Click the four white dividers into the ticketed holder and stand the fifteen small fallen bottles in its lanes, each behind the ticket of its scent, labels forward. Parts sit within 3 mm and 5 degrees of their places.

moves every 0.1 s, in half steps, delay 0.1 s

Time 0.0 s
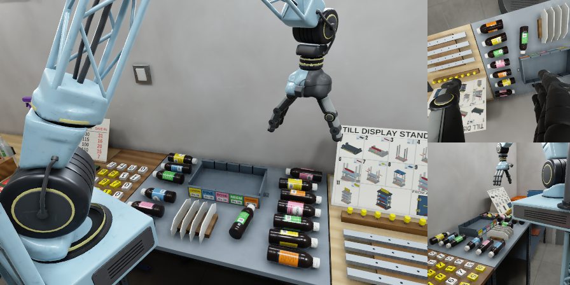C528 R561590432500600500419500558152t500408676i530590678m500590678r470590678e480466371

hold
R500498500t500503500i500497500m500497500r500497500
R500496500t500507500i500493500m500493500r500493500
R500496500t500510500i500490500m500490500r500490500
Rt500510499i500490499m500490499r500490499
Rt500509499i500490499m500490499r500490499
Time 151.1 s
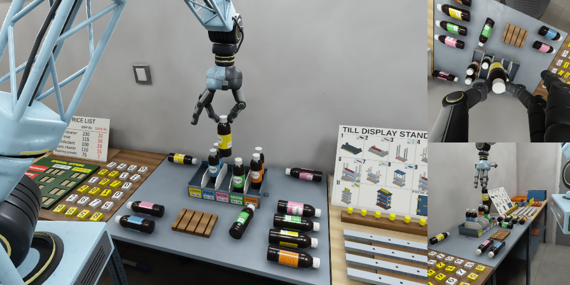C528 R499591465494600504400494501021t500477676i530595677m500521678r470594676e470473364

R424542581501434502500
R440558584503438501500
R454570577503446501500
R471572558503458501500
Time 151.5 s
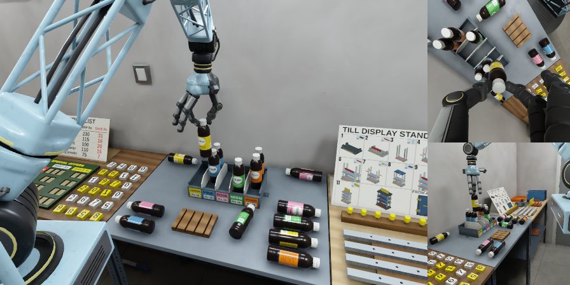C528 R483600482492600500411493454021t500477676i530595677m500521678r470594676e476483377

R484570539503470501500
R492554520503482501500
R499534509502492499500
R501514502
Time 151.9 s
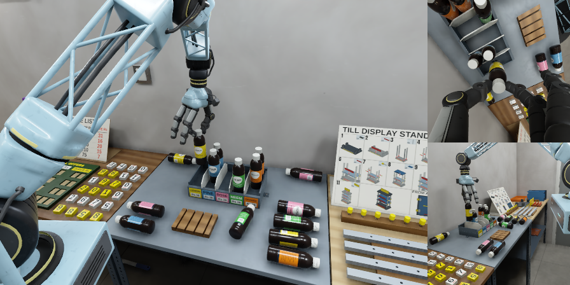C528 R478615491491600499426492434021t500477676i530595677m500521678r470594676e482495388

hold
R499498498
hold
hold
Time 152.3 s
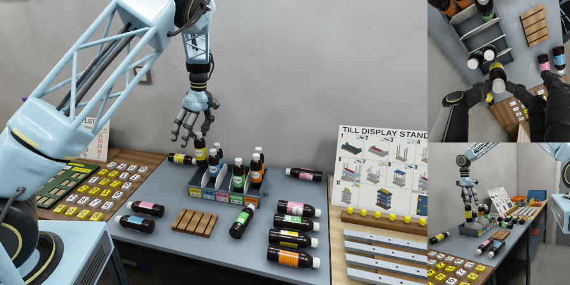C528 R478617492492600499426493433021t500477676i530595677m500521678r470594676e482495389

hold
R501498497
hold
hold
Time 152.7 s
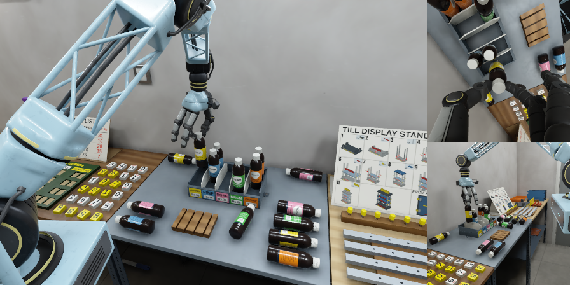C528 R478617491492600499426493433021t500477676i530595677m500521678r470594676e482495389

R500498500
hold
hold
R500508500
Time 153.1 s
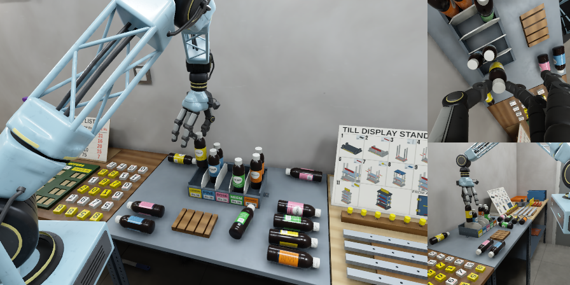C528 R478617491492600499426493433021t500477676i530595677m500521678r470594676e482495389

R498518501499498503500
R497528499
R499532498500500500500
R499534498
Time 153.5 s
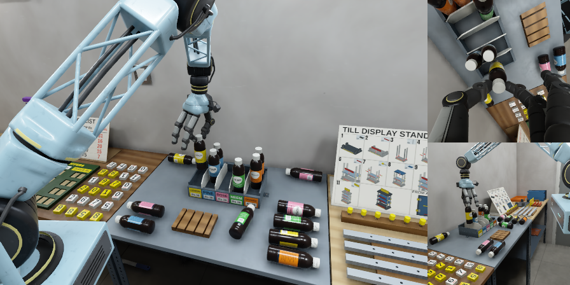C528 R478621491490600499427492432021t500477676i530595677m500521678r470594676e484498390

R498532501
R500520500
hold
hold
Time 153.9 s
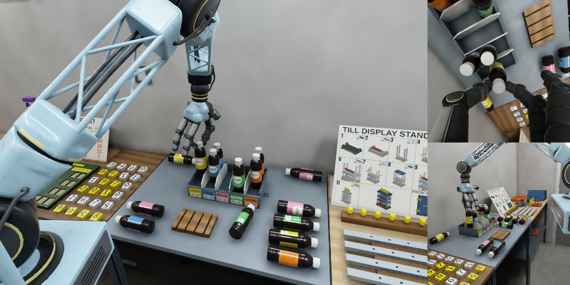C528 R478628491491600499427492433021t500477676i530595677m500521678r470594676e485500392

hold
R500508500
R499518498
R499522498t500514495m500478491
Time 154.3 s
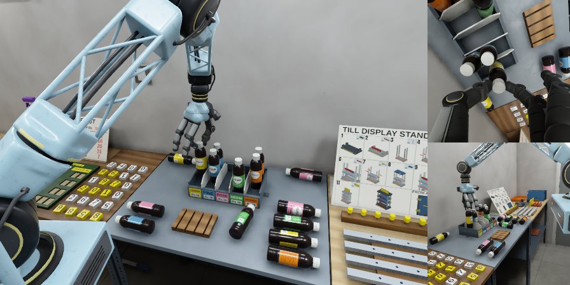C528 R478628491491600499426492433021t500477676i530595677m500521678r470594676e485500392

R498520501
R498516501
R498512501
R500508500
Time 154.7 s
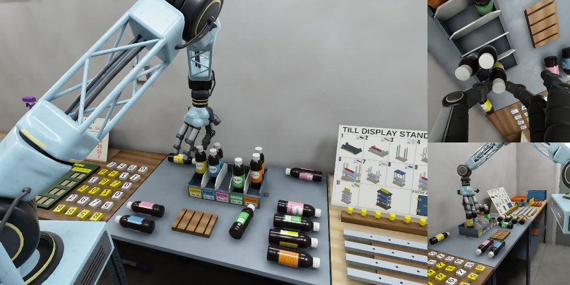C528 R478633491491600499426492433021t500477676i530595677m500521678r470594676e486503394

R499506498
hold
hold
R500502500501500502500
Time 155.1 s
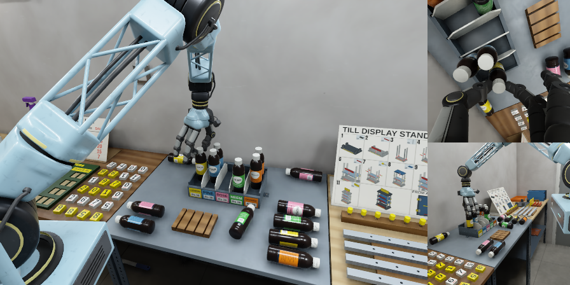C528 R478634491491600499426493433020t500477676i530595677m500521678r470594676e486503394

hold
hold
R500504500t500510497m500483494
R500506500t500504499m500494498
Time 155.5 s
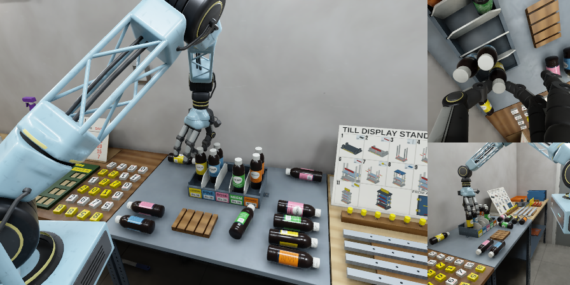C528 R478634491490600499427492433020t500477676i530595677m500521678r470594676e486503394

Rt500499500m500500501
R500504500m500501500
R498494501t500498500
R497482503m500500499
R491474516501498497500t500497500i500502499m500502499r500502499
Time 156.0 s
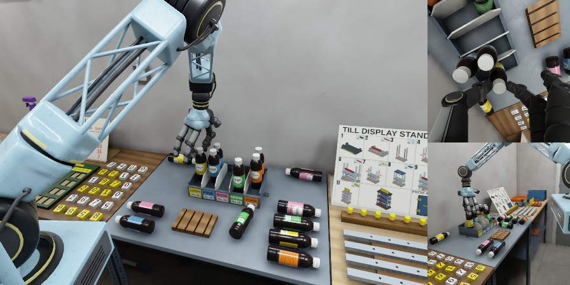C528 R478634491490599499427492433025t500475676i530595677m500523679r470594676e486503394

R478478535503494497500t500498500i500504498m500501500r500504498
R459502560504486492500t500495500i500508496m500504500r500508496e479518545
R448528581505478490500i500517490m500504500r500515492
R440548590509474489500i500516490r500521488
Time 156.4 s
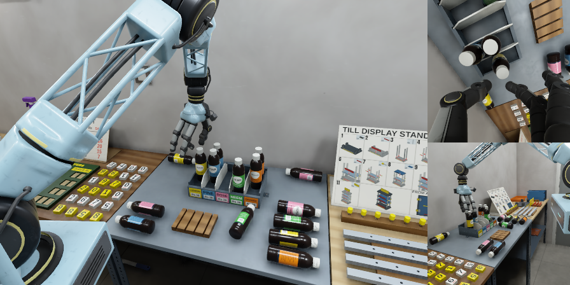C528 R473631498493600501430495429029t500473676i530599675m500525678r470598674e483504398

R440556590510474486500i500516489r500518488
R441562588513474487500i500513490r500513491
R442566585513472487500i500510492r500508494
R446572582513472489500i500507495r500505496
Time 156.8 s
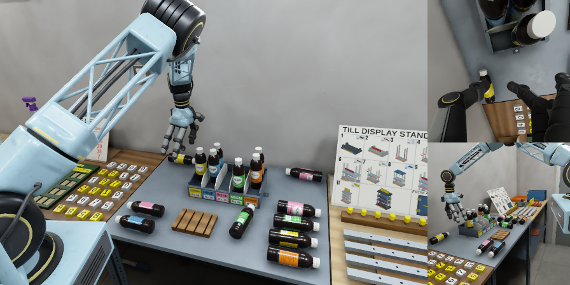C528 R461642518501600506445505417035t500470676i530618663m500528678r470619662e475514415

R449572574513476489500r500502498
R462566555510484492500
R474554536507490496500r500501499
R489530518
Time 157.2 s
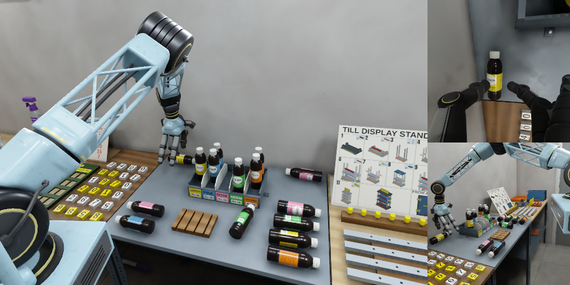C528 R450657533506599513461515409035t500469676i530625657m500528678r470624658e467526428

R498510505
hold
hold
R503514503
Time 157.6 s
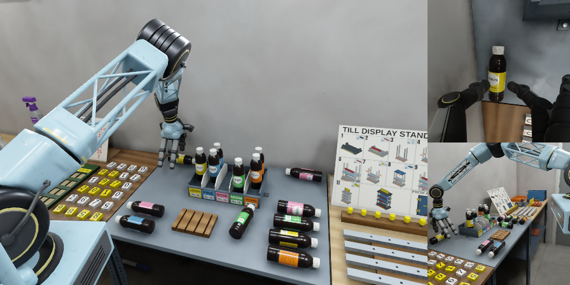C528 R449661536506599515463517409035t500469676i530624657m500528678r470625657e465529431

R504528505
R504536505
R503532503
R497518484e506504498
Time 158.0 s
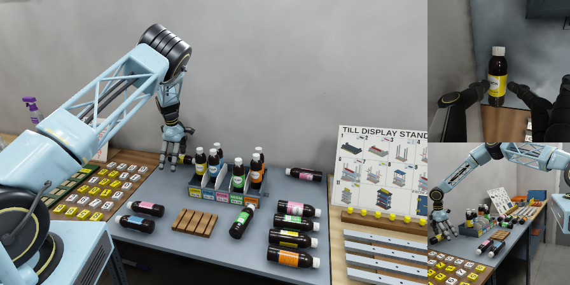C528 R449666537506599515463516409035t500469676i530624657m500528678r470625657e465533432

R488506464e508482487
R484504453
R483504451t500502500
R482504453
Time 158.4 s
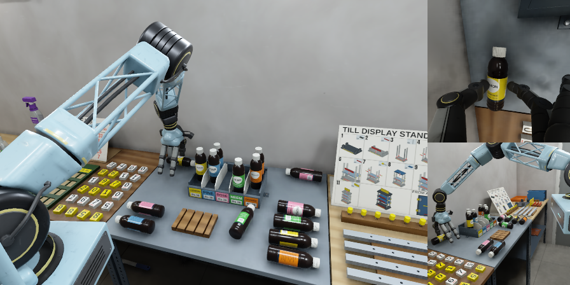C528 R448667531507598516463518409037t500468676i530624657m500528678r470625657e466530430

R485504456
R490504472t500503500
hold
hold
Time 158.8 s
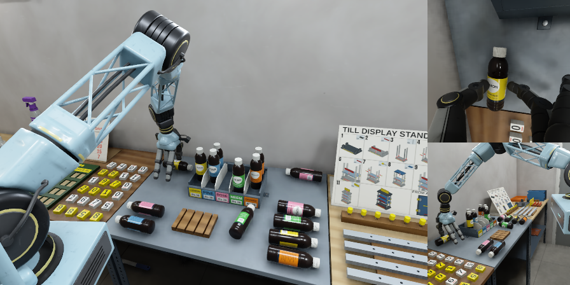C528 R445667523507598516463518409036t500468676i530624657m500528678r470625657e465524428

Rt500503500
R501500497
R509476495494502502500
R522452490489504504500
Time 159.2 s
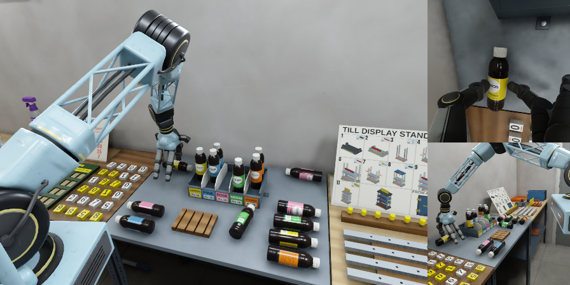C528 R445667523507598516463517409035t500469676i530624657m500528678r470625657e465524428

R551446483482504508500t500501500
R572464475479504512500t500499500
R568498477484504508500t500498500
R545524483
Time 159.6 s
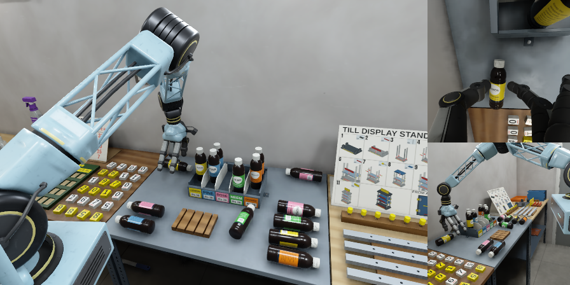C528 R454658519502600505460505409033t500471676i530624657m500528678r470625657e473524423

R519522494498500501500
R508510497
hold
hold
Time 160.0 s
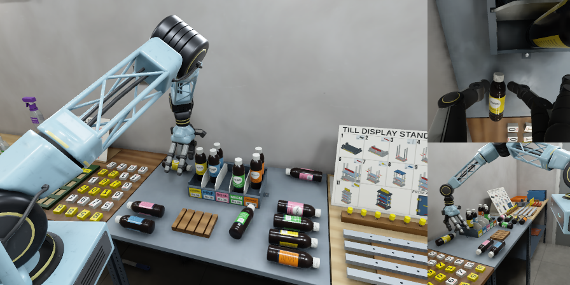C528 R461662517500600501459501409035t500470676i530624657m500528678r470625657e476527422

R499518498
R503538497500502500500t500502500m500499500e507526508
R504546499m500498500
R503540501t500505499i500497503m500494499r500496503
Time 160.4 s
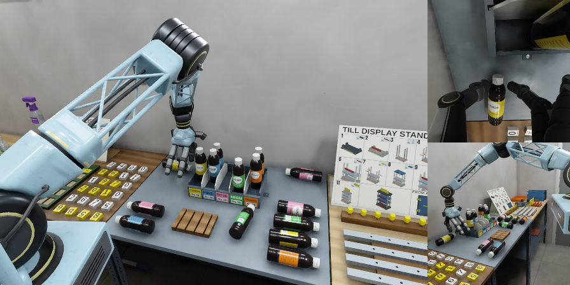C528 R461666517500600501458501409035t500470676i530624657m500528678r470625657e477530423

R500526500t500503500i500500499m500498500r500499500
R500512500t500505500i500501499m500496500r500501499
Rt500504500i500502498m500497500
Rt500504500m500496500
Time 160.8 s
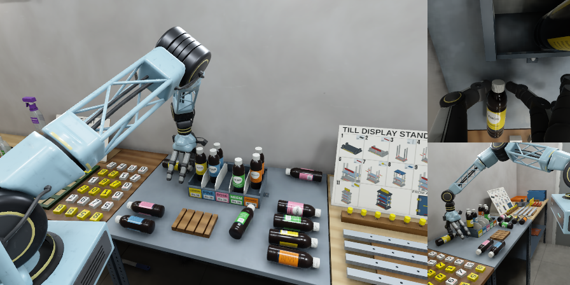C528 R461672517500600501458501409028t500473676i530623658m500525678r470623658e477534424

Rt500501500m500499500
R500500500t500503499i500497503m500495498r500497503
Rt500506498i500493506m500490497r500493506
Ri500493506m500489496r500493506
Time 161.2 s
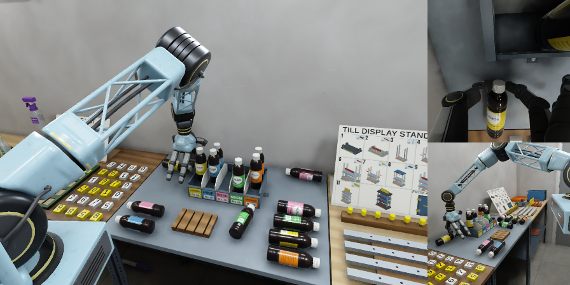C528 R461672517500600501458501409023t500476676i530624658m500523677r470624658e477534424

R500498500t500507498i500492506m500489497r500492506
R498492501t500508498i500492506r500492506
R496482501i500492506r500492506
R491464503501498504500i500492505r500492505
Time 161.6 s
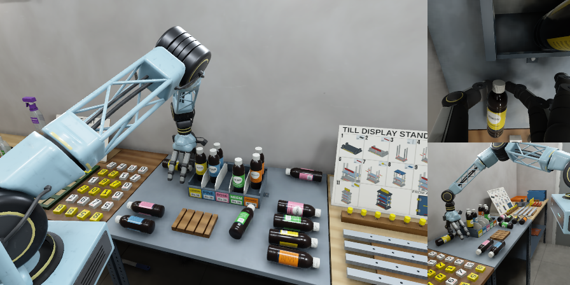C528 R461671517500600501458501409022t500476676i530614666m500522678r470614665e477534424

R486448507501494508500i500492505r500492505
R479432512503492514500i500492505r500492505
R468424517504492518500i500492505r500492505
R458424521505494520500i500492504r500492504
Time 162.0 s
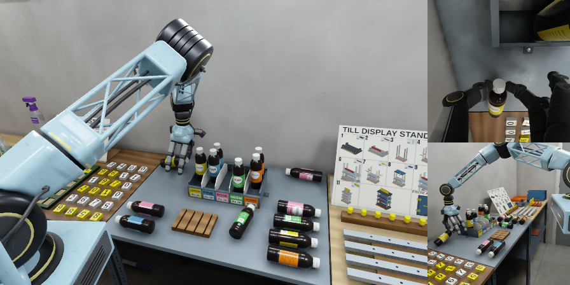C528 R457659519493600503462500407022t500477676i530605672m500522678r470605672e479529421

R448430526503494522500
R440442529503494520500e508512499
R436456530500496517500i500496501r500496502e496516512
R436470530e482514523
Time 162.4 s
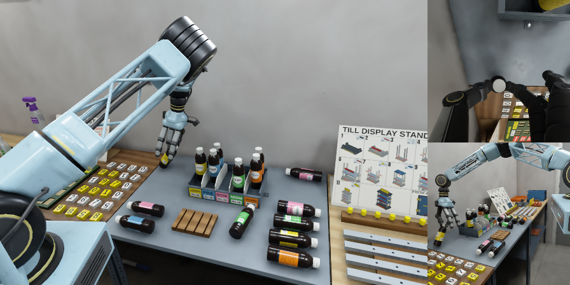C528 R445645525479598504466497406022t500477676i530597675m500522678r470598675e481528418

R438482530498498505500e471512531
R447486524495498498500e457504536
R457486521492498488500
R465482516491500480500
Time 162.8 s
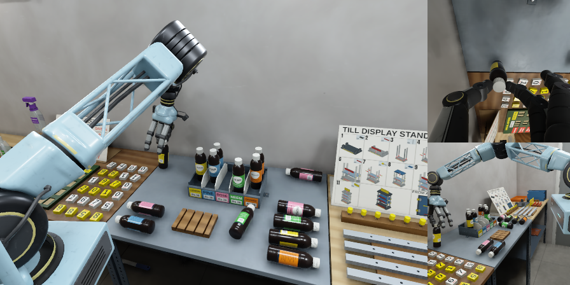C528 R433641530478598500467493406022t500477676i530594676m500522678r470595677e475530425

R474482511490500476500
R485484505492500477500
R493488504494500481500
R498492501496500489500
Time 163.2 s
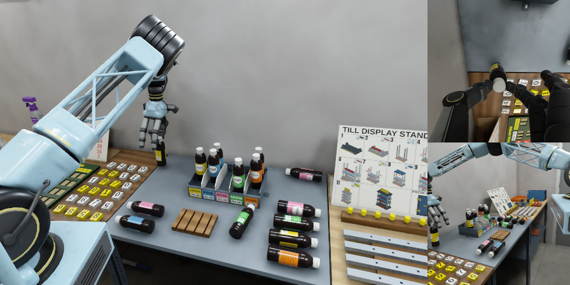C528 R429638532494600494466492406022t500477676i530594676m500522678r470595677e461527432

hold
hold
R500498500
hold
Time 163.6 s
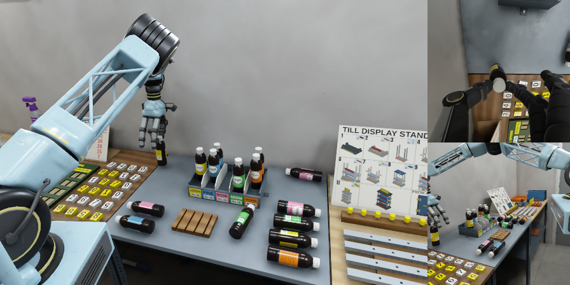C528 R429638532497600493466492406022t500477676i530594676m500522678r470595677e458526433

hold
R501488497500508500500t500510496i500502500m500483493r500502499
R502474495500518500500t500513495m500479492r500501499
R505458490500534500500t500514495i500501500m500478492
